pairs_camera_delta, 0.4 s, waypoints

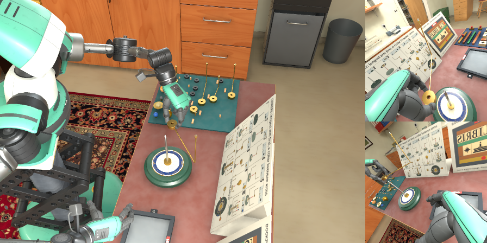R -214 250 1054, -14 -33 94, 97 16 19, 96, tips 15 -12 123, 21 106 124, 4 106 125, -13 107 122, -28 104 102. L -33 4 1210, -15 79 60, -75 -48 45, 14, tips 18 -26 124, 15 -66 125, 6 -45 62, -10 -43 56, -22 -42 51. Base. Camera 1869, -2 -67 -74

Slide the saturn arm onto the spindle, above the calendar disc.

R: position x=+0 y=+0 z=+0 thumb thumb_x=+0 thumb_y=+0 thumb_z=+0 index index_x=+0 index_y=+0 index_z=+0 ring ring_x=+0 ring_y=+0 ring_z=+0 | L: position x=-12 y=+14 z=-13 rotation rx=-0.4 ry=-0.2 rz=-0.6 grip=-14 thumb thumb_x=+2 thumb_y=-26 thumb_z=-9 index index_x=+4 index_y=+26 index_z=-10 middle middle_x=+0 middle_y=+0 middle_z=+1 ring ring_x=+0 ring_y=+0 ring_z=+0 little little_x=+1 little_y=+1 little_z=+1 | base forward=+0 left=+0 turn_left=+0.0
